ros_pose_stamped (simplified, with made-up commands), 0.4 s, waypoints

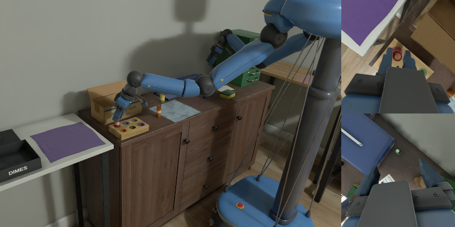R 717 -167 965, 29 32 -90, 74 -67 0, 94. L 492 752 883, 34 20 -92, 50 -87 0, 28. Base. Camera -543 1422 1511, 64 -63 -44, -67 -73 7
right_pose: {position: {x: 0.7168, y: -0.1671, z: 0.9649}, orientation: {x: -0.891, y: -0.396, z: -0.201, w: 0.089}}
right_gripper: {position: 0.0940}
left_pose: {position: {x: 0.4917, y: 0.7520, z: 0.8830}, orientation: {x: -0.946, y: -0.253, z: -0.194, w: 0.051}}
left_gripper: {position: 0.0276}
base: {forward: 0.0000, left: 0.0000, turn_left: 0.000}

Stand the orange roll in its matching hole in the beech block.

right_pose: {position: {x: 0.7167, y: -0.1672, z: 0.9650}, orientation: {x: -0.891, y: -0.396, z: -0.202, w: 0.089}}
left_pose: {position: {x: 0.4904, y: 0.7397, z: 0.9197}, orientation: {x: -0.946, y: -0.253, z: -0.194, w: 0.051}}
base: {forward: -0.0001, left: 0.0002, turn_left: 0.000}
